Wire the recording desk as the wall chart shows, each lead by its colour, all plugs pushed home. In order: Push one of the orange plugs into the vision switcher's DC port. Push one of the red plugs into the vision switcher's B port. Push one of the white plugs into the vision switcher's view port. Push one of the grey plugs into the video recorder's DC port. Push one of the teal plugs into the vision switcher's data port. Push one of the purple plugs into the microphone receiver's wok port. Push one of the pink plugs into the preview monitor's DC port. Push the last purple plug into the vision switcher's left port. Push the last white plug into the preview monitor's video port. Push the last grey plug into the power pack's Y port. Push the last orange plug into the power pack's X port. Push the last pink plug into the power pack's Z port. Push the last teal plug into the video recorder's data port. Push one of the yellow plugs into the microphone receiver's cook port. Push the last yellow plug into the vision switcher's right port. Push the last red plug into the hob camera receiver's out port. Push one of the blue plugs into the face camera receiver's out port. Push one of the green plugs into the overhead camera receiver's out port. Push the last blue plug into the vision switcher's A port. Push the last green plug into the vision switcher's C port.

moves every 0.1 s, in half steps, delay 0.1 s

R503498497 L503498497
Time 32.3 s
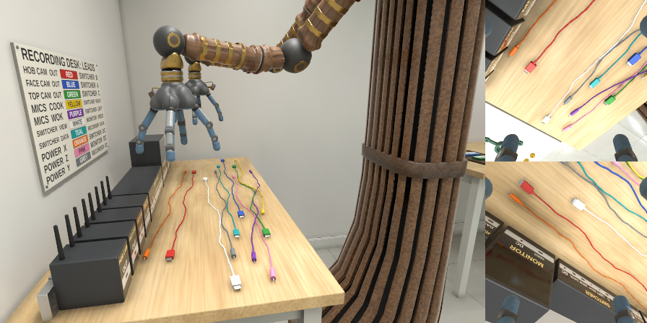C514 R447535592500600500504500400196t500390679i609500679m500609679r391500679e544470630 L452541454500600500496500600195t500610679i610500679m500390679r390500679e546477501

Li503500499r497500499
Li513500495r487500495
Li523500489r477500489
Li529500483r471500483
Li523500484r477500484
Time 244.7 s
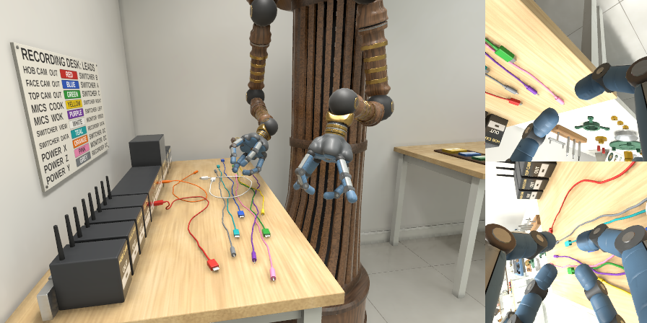C514 R496574518454540421570571495040t500470679i530500679m500529678r471500679e518514672 L552578442470591470591537519033t500526663i643500660m500474663r356500659e637525543

R524472487470478502500
R528476480473478499500
R527482479480480497500
R521490484487486499500
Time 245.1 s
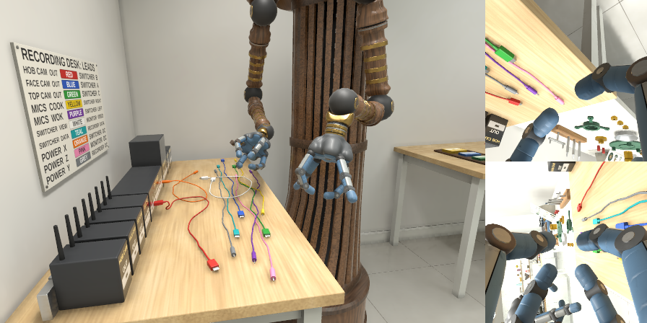C514 R502568515467521408570571491040t500470679i530500679m500529678r471500679e514512674 L552578442470591470591537519033t500526663i643500660m500474663r356500659e637525543

R511494491493492499500
hold
hold
hold
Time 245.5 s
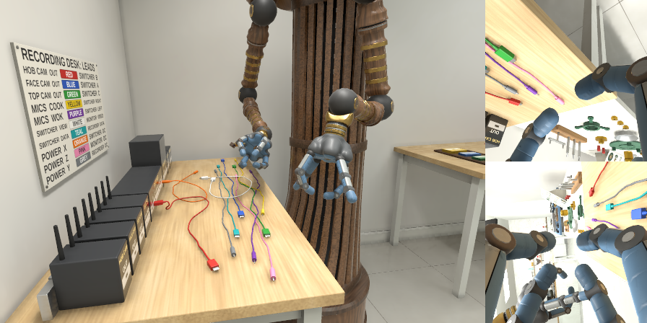C514 R505566512474516405572569492040t500470679i530500679m500529678r471500679e508512673 L552578441470591470591537519033t500526663i643500660m500474663r356500659e637525543

hold
hold
R500498503
hold
hold
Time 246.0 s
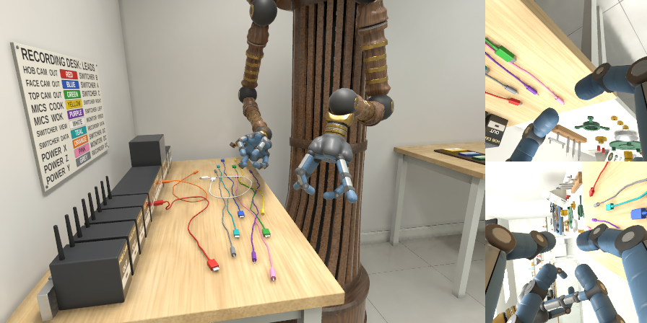C514 R505566512474516405572569492040t500470679i530500679m500529678r471500679e508512673 L552578441470591470591537519033t500526663i643500660m500474663r356500659e637525543

R501500501
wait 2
B501502493
R501498501 B502506482
B504511469
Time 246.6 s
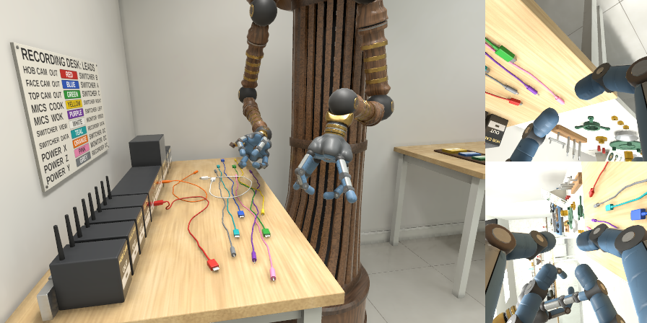C514 R504566513474516405572569492040t500470679i530500679m500529678r471500679e508512673 L551578442470591470591537518033t500526663i643500660m500474663r356500659e637525543

B505515457
B506518446
B508520437
B509522431
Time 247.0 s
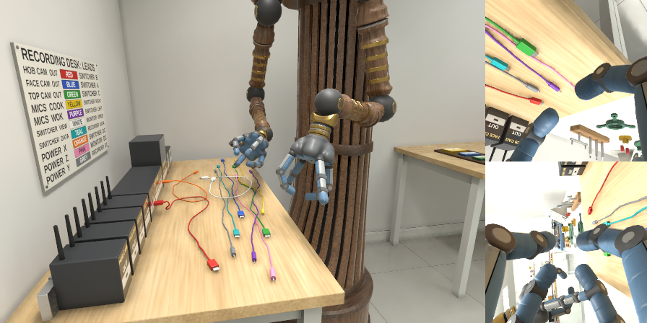C514 R498566518462516409570569483040t500470679i530500679m500529678r471500679e522512676 L535578441466591474593537507033t500526663i643500660m500474663r356500659e634525531

B509524427
B510524425
B510524425
B509523429
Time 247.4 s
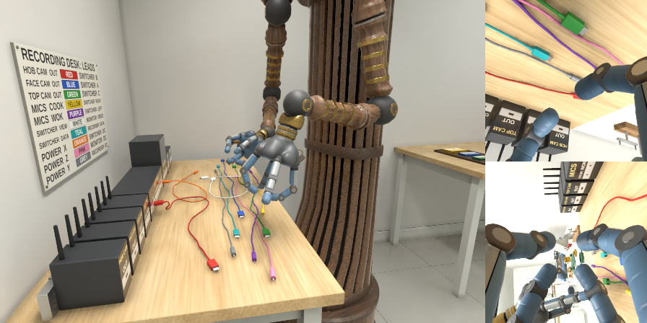C514 R487566529441516421564569466040t500470679i530500679m500529678r471500679e553512677 L505578446461591484592537484033t500526663i643500660m500474663r356500659e620525506

B508521434
B507518442
B506515452
B505512463
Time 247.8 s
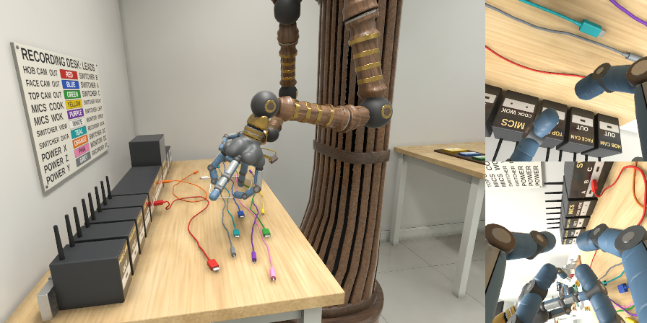C514 R482566538428516432557569456040t500470679i530500679m500529678r471500679e569512674 L484578453459591491588536468033t500526663i643500660m500474663r356500659e611525496

B503508475
B501504488
hold
hold
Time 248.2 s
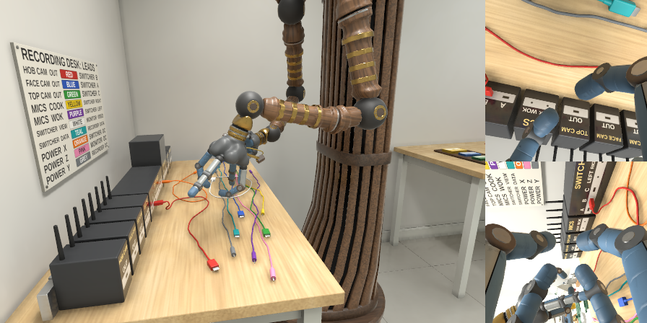C514 R479566543423516438553569451040t500470679i530500679m500529678r471500679e577512671 L475578458458591494585536461033t500526663i643500660m500474663r356500659e605525490

hold
hold
hold
hold
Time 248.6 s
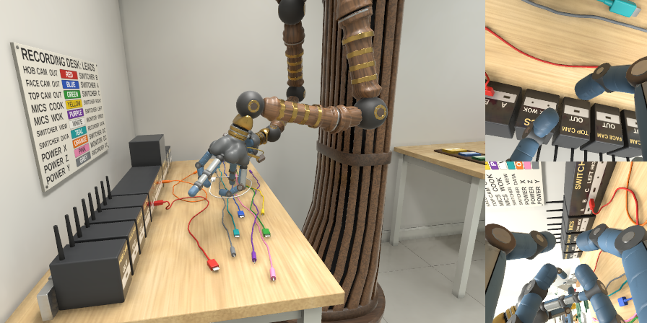C514 R480566544423516438553569451040t500470679i530500679m500529678r471500679e577512671 L476578459458591494585537461033t500526663i643500660m500474663r356500659e605525490

hold
hold
R517500523499506496500t500503500i497500500m500497500r503500500 L493504523504498503500t500499500i503500497m500501500
R531502549498514490500t500503498i496500498m500496498r504500498 L483510548508496503500
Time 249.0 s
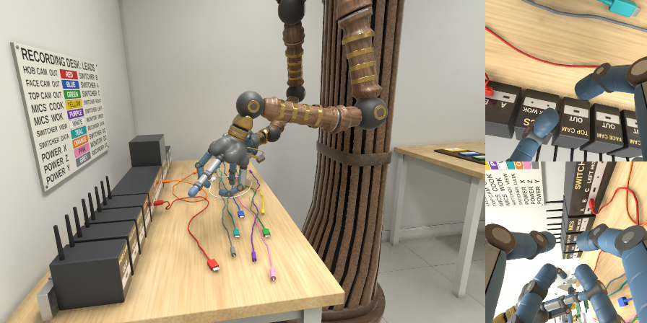C514 R480566544423516439553569451039t500470679i530500679m500529678r471500679e577512671 L475578459458591494585537462033t500526663i643500660m500474663r356500659e605525490

R541504575498520486500t500502500i498500500m500499500r502500500 L475514571509492505500
R546508588499524482500t500502499i498500499m500499499r502500499 L473516587511492506500i503500497
R539510593497528479500t500504499i495500498m500495498r505500498 L474518593513492506500
R531510592495530477500t500499500i501500500m500501500r499500500 L476516593515492506500
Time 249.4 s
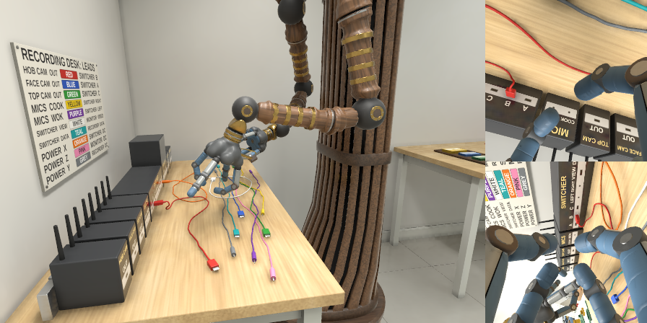C514 R489568564416527454552560440032t500475678i526500677m500526677r475500678e593503678 L469582478455589499585543471031t500526663i641500662m500475663r356500659e604525491

R523510588495532477500t500501499i498500499m500498499r503500499 L480516594516492504500i503500497
R516510585495532479500t500499501i502500502m500502502r498500502 L486516595516492500500
R509508578493530481500t500501500i499500500m500500501r501500500 L490514596516492498500i503500497
R505506576490532482500t500503499i495500498m500496498r504500498 L491514598517494496500i503500497
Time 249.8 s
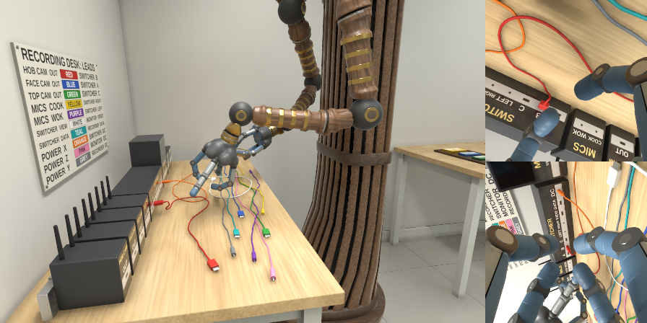C514 R493571581413538470547550427032t500474678i526500678m500526678r475500678e604497679 L465585497453588506586547481031t500526663i640500663m500475663r356500659e602525492

R503506573489532482500t500499501i501500501m500500501r499500501e535482497 L495514598515494492500i506500494
R502504569488532484500e531484497 L496510596516492490500
R498504566488532484500i503500502 L498510597513492484500
R496502564488534486500 L500508597511492479500
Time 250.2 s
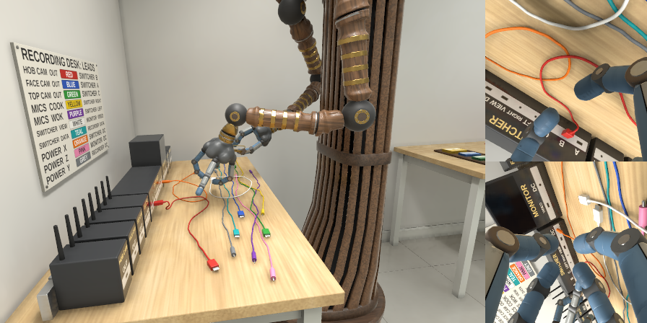C514 R493572600414549488532536412033t500474679i526500679m500526679r475500679e614491678 L464588522460591513591541492031t500526663i640500663m500475663r356500659e594527494

R495502562486534488500 L502508597508490475500
R495500560483532489500 L502508597504490470500
R495500558483532491500 L499508599502494470500
R496500556485532492500 L499510599500494472500
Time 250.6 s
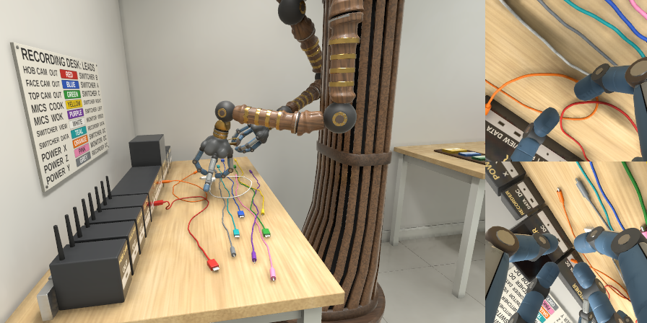C514 R492573614417556503512522403033t500474679i526500679m500526679r474500679e620490675 L464591543478597514598522501031t500526663i640500663m500475663r356500659e577528498

R494498554485534494500 L497512599496494473500
R494498554483534493500 L494512596493496477500
R494496552482532495500e511502483 L488514597491496480500
R495496550482532495500 L482516592488496484500
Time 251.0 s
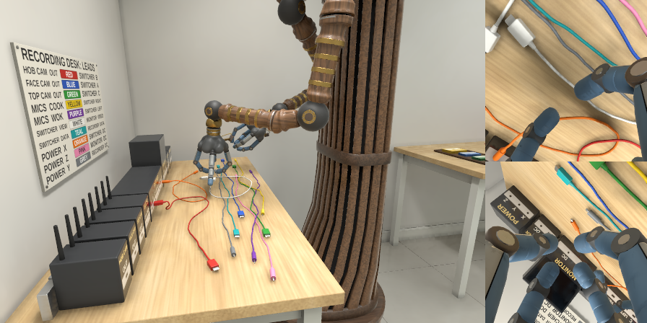C514 R490573625421560514491510401033t500474679i526500679m500526679r474500679e623490671 L464594562493599509600507504031t500526663i640500663m500475663r356500659e561527502

R493496549482532497500 L479512572489498490500
R493496549482534497500 L481506546491498495500
R493496547482534497500 L491502521
R491496545482532499500 L499498504500500500500
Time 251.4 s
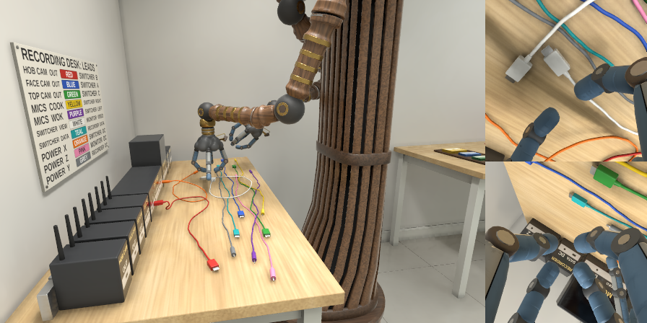C514 R488573638429566525463495407033t500474679i526500679m500526679r474500679e626492665 L459597576500600499600500506031t500526663i640500663m500475663r356500659e541521512

R489496545482532499500
R489496545480532499500
R483498544480532499500
R480500541480530497500
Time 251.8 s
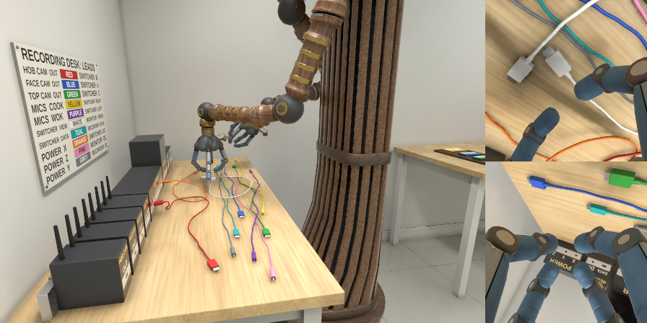C514 R486573647435570530445484418033t500474679i526500679m500526679r474500679e626494661 L460597576500600500600500506031t500526663i640500663m500475663r356500659e542521512

R475504535478528497500e470530487
R468506526477528494500e459536488
R456508510473524490500e443544489
R443512487472514488500
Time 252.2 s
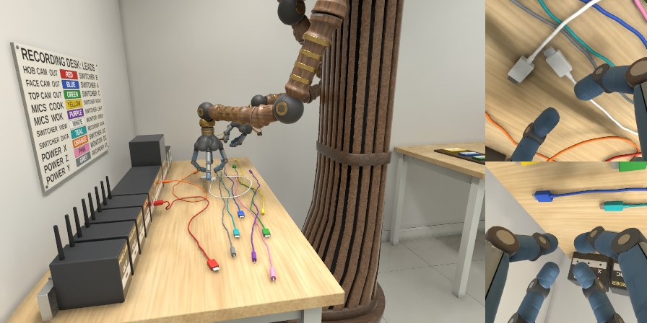C514 R478575654445579529427472438033t500474679i526500679m500526679r474500679e617503657 L460596576500600500600500506031t500526663i640500663m500475663r356500659e542521512

R435514460470502485500
R432510437470492483500
R435502420474482486500
R444498417475478488500
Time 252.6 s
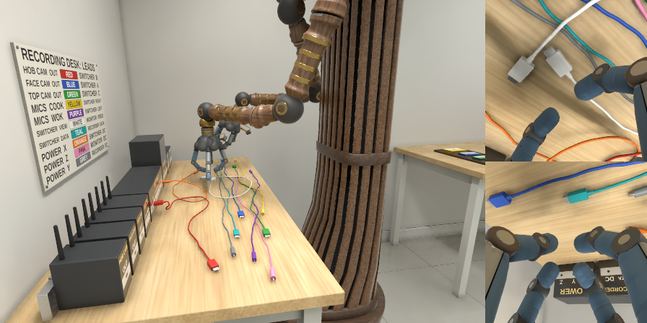C514 R465578644453588511425468442033t500474679i526500679m500526679r474500679e603511656 L459597576500600500600500506031t500526663i640500663m500475663r356500659e542521512

R460496431481482491500
R475494452486486496500
R490494474
R499496492498498500500
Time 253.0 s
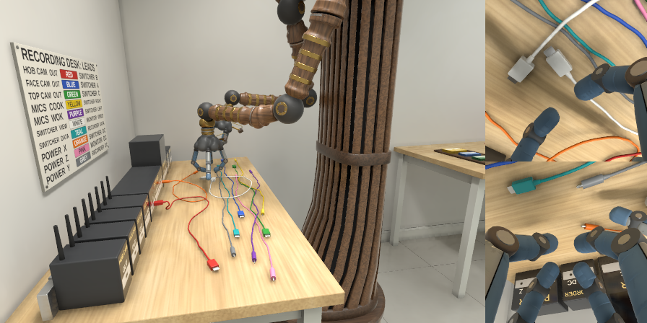C514 R457578630458591494431464437033t500474679i526500679m500526679r474500679e590517653 L459597576500600500600500506031t500526663i640500663m500475663r356500659e542521512

R502498498
hold
hold
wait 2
L503500496
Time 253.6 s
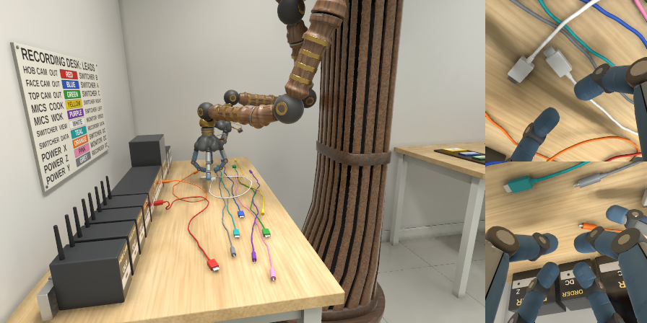C514 R457578630458591494431464437033t500474679i526500679m500526679r474500679e589518653 L460597576500600500600500506031t500526663i640500663m500475663r356500659e542521512

R504498499
L500498498
hold
L502498498
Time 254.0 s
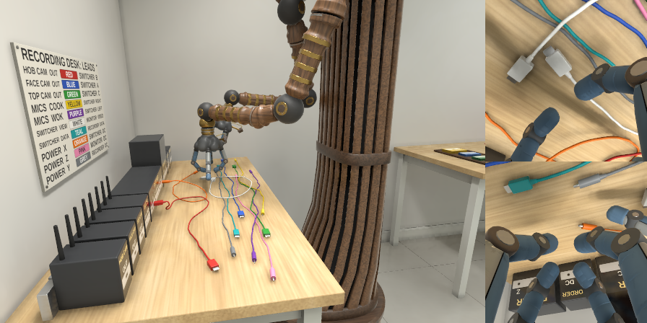C514 R457578630458591494431464437033t500474679i526500679m500526679r474500679e589517653 L459597576500600500600500506031t500526663i640500663m500475663r356500659e542521512

L505504505500504500500
L508516517500510500500
L511528532500516500500
L514538541500520500500
